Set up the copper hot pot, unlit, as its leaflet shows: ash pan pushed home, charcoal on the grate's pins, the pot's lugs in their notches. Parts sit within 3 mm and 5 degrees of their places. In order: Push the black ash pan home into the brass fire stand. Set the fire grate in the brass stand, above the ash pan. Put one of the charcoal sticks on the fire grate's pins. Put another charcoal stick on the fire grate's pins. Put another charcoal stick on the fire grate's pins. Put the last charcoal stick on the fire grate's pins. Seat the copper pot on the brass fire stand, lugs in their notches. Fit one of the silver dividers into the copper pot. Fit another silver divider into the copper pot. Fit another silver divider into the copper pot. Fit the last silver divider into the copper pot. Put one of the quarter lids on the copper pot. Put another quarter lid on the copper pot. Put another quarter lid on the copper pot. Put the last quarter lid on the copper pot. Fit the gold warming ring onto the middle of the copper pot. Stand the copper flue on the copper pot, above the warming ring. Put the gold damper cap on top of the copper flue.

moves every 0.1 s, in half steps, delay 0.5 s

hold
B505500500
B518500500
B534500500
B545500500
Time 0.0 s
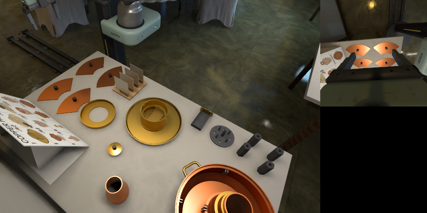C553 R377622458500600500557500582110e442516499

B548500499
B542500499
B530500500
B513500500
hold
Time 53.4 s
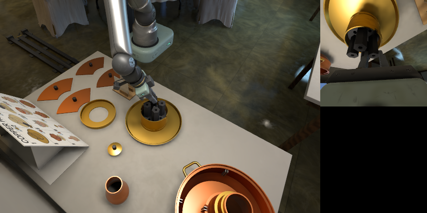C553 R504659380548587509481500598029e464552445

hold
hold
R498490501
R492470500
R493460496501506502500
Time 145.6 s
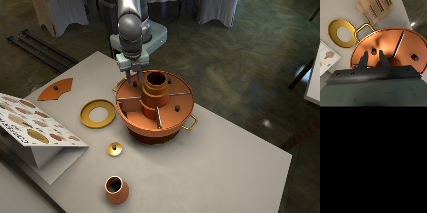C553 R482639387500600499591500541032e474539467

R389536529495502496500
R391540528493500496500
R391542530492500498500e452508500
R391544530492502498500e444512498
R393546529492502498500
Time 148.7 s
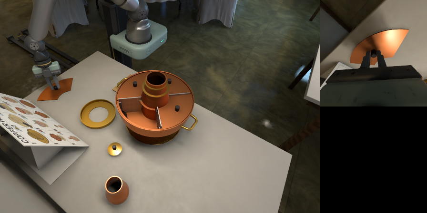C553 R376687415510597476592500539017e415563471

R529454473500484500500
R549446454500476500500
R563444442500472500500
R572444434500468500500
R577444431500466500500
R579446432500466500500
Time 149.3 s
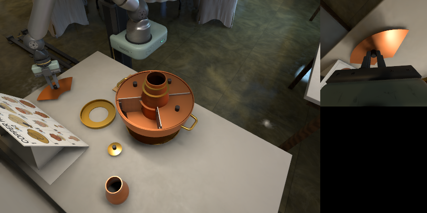C553 R378682414511597477590500543017e418560471

R576448433499466498500
R579450432499466498500
R580452434500464500500
R582452435500464500500
R582454435500464500500
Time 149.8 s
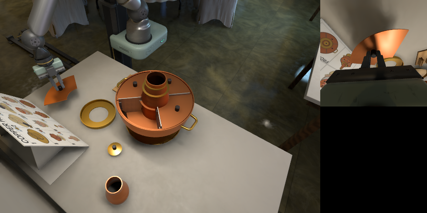C553 R395668398517597480576500565017e427555467

R584456437500462500500
R584456437500464500500e519516466
R585456438498464499500
R587460440499464498500
R589462441500464500500
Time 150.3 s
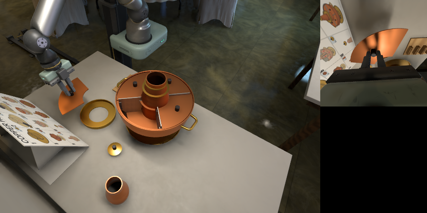C553 R417654379523597487550500587017e436554460

R592466444500464500500
R595468447500464500500
R598472452500464500500
R602478458498466499500
R605490471498466499500
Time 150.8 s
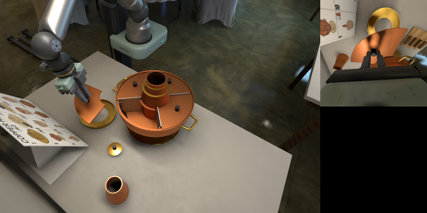C553 R441642362526596496516500599017e442559449

R601502484500468500500
R584516504501476498500
R563524521501482498500
R535522523500488500500
R516514515
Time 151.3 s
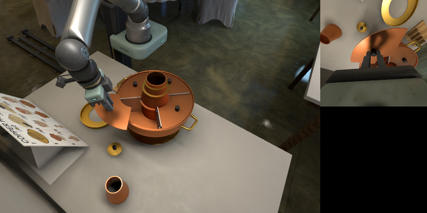C553 R468634348525597505481500598017e454569435

R506506508
hold
hold
hold
R499506502501500498500
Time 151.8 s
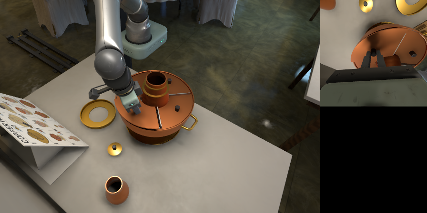C553 R488638349524597511460500592017e462570432

R501514502501502498500
R501518502
R502518501
hold
R500504500
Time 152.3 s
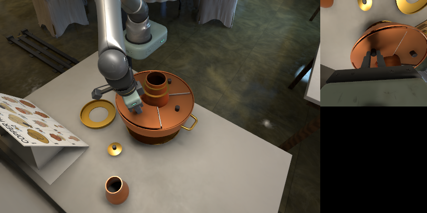C553 R489639350524597511460500592017e462569433

R500500500
hold
R500500500500500500515
hold
hold
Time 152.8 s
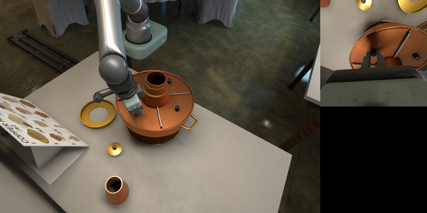C553 R489643351525596511461500592017e462570432

hold
R500496500
R498478499
R492460498
R476458503499500502500
R455468510498500506500
R424486517495498511500
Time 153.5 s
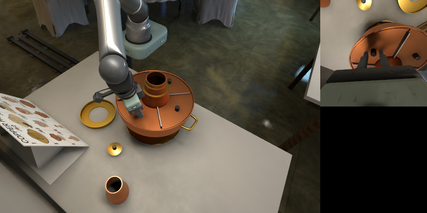C553 R489643350525596511461500592032e462570432

R397510523494498513500
R388538525493498515500
R395562523493498515492
R413586520496498513500
R426602516494498513500e469514499
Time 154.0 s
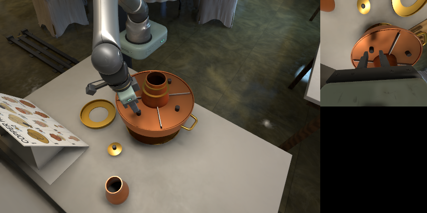C553 R484635351523597510461500592032e461567435

R447614511494498513500
R462616507495498511500
R480604504495498509500
R489584503
R496556501499500504500
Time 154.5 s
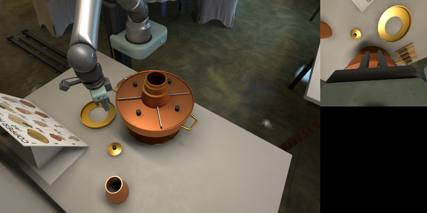C553 R456647358510599505459500591024e452562441

R498530499
R500510500
hold
hold
hold
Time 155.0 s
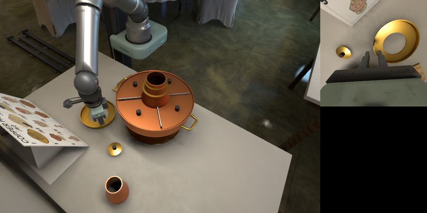C553 R447677360501600500457500590024e447570436

R502516501
R504530501
R502534499
R500526500500500500492
R500516500
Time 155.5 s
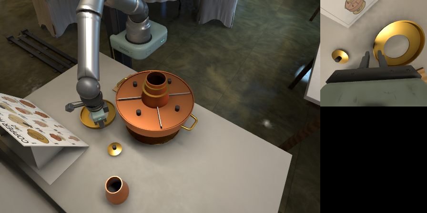C553 R446681360500600500457500590024e448572435

R500508500500500500476
hold
R500498500
R498480499
R496454499
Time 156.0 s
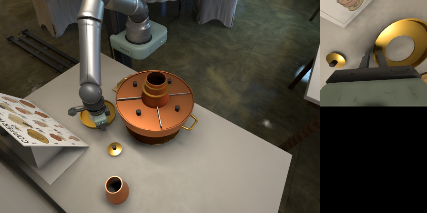C553 R447688360500600501457500590016e447576433

R492420498
R490394497
R495382496500500500500
R502378494
R512378495
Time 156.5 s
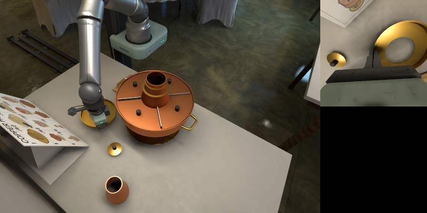C553 R446685359500600500457500590002e447575433

R523378492
R540384493
R552388493502502501500
R567398493
R579412493
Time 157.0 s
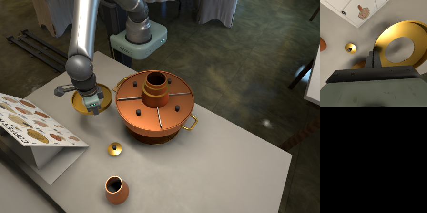C553 R446655358500600500458501591002e449563442

R594428493500500500500
R607440492
R615458493
R619474494
R621490494500502500500
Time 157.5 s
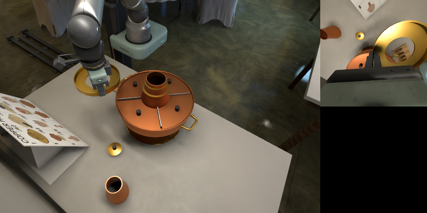C553 R460624356500600500458500591002e458556446

R618502496e547520476
R599514496
R575520495
R546520499
R521516500
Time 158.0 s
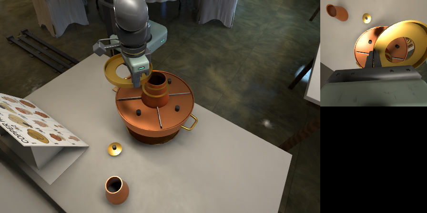C553 R491611354500600500459500591002e471555444

R504508499
hold
hold
hold
R496504501504500501500
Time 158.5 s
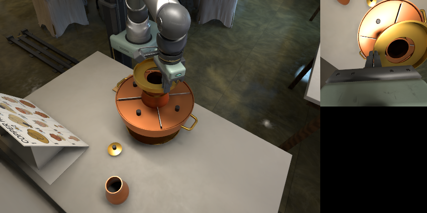C553 R512616353500600500459501591002e482560439

R494510500
R496516501
R499520502
R500526500
R500532500
R499530502
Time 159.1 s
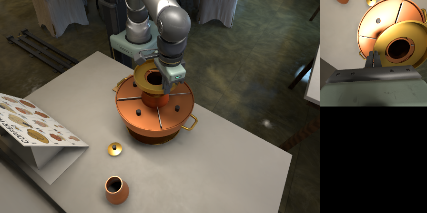C553 R512617353500600501459499591002e482561438

R499528502
R498522499
R498516499502500501500
R499508502
hold
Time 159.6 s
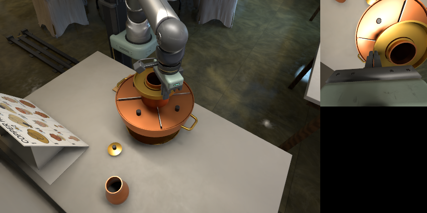C553 R512624353500600501459499591002e481561438

hold
hold
R500500500500500500516
hold
hold
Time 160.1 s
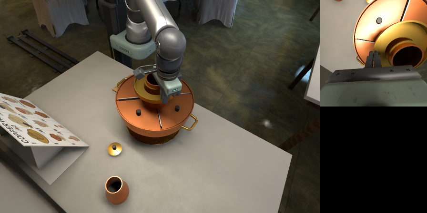C553 R512629353500600501459499591002e481562437

hold
R500498500
R500482500
R499466498501502498500
R493466488502512494500
R483480474503524489500
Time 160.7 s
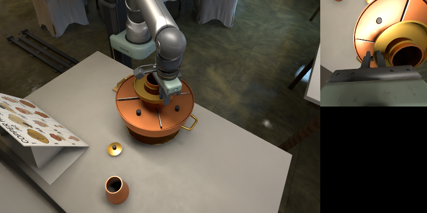C553 R512629353500600501459499591018e481562437

R468496455505538483500
R458506437506548479500
R454514430503550476500
R455520428499552475540
R453522427497554474540
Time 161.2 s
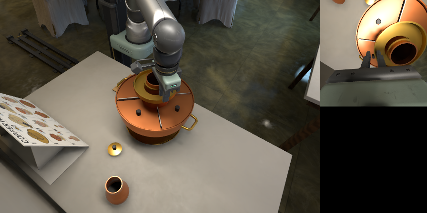C553 R510623351503600502465499594018e481562437

R453526425495554475540
R455528428492554477521
R455530428490554476500
R453534425486556477500
R453536425484554478500
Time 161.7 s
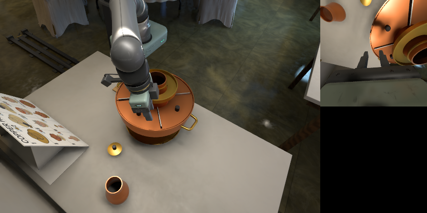C553 R498626334525597498512499599047e475579425

R452540429482554482500
R452548429482554484500
R455552434479550485500
R457562441479548487500
R469562457481540492500
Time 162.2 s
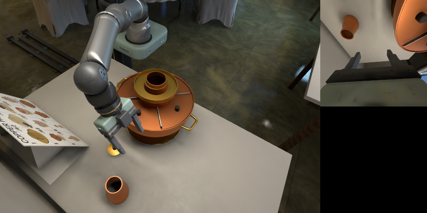C553 R484635311539586468564499577080e464592420

R480554475487528496500
R491538487492516500500
R497522495496508501500
R500510500498504499500
hold
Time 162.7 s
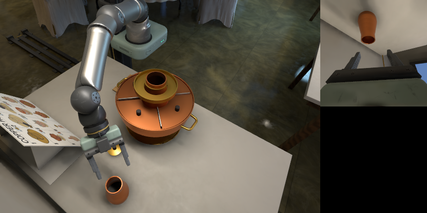C553 R473649296530575440590499543080e459593421

hold
hold
R504514495
R505528491
R508538488499500502500
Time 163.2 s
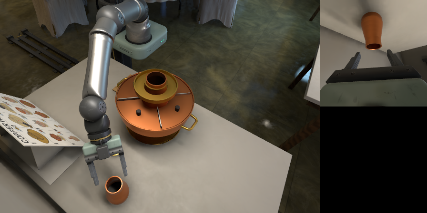C553 R471657293523571433595499532080e459594420

R507538485
R506536487
R503526490500500500490
R502512494
R501508496500500500460
R501502498500500500460
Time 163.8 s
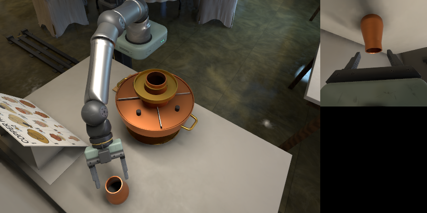C553 R472662292523571433595500532080e460598419

R502502501500500500490
R502502501500500500490
R502498501500500500490
R502478501500498500500
R503450505500496500500
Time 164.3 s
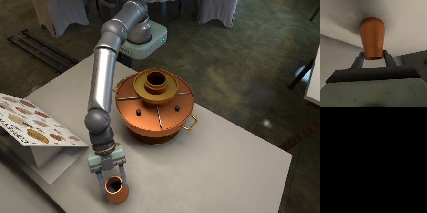C553 R472668289523571433595500532054e462606417

R506414516500490500500
R514392531500484500500
R519386548498480499500
R525390562498478499500
R529394571500476500500
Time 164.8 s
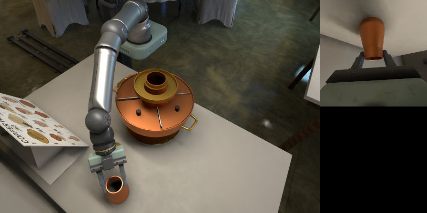C553 R473666289523571433595500533055e462605417

R533400577502474501500
R534406583500472500500e470424560
R534410588501472498500
R536414590501472498500
R541418594500470500500
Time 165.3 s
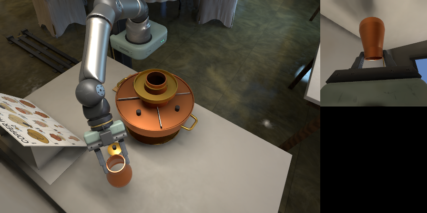C553 R477639300533570437589501546055e457582426

R540422597500470500500
R539428601500470500500
R542434604501470498500
R543440607501472498500
R543452609500472500500
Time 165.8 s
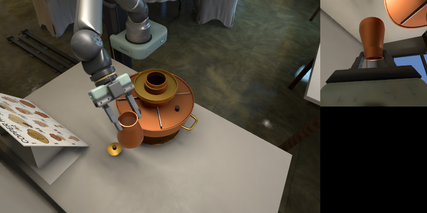C553 R487613323548570447574500567055e451561443

R541468606500472500500
R531496584501478498500
R522520559502484501500
R512526531502488501500
R505522512
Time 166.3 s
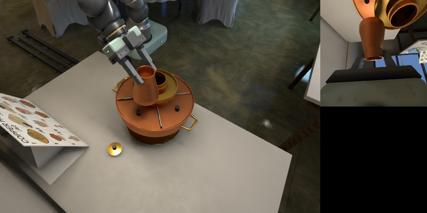C553 R498594351560570462553501585055e450546463

R498514501
hold
hold
R500498500
hold
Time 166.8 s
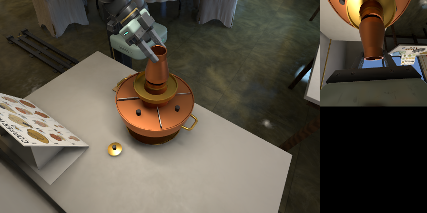C553 R507594371566571474536501593055e453539474

R498504499499500498500
R496510499
R498516499499500498500
R502520501
R500520500
R500516500
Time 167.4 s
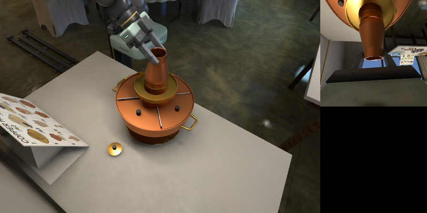C553 R506596371566571474536500593055e452540474

R500508500
hold
hold
R500504500500500500519
hold
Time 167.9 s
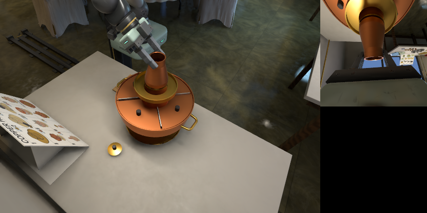C553 R506601371567569474536501593055e450540473

R500502500
hold
R495488503
R488470505e497498510
R484454506
R480444502
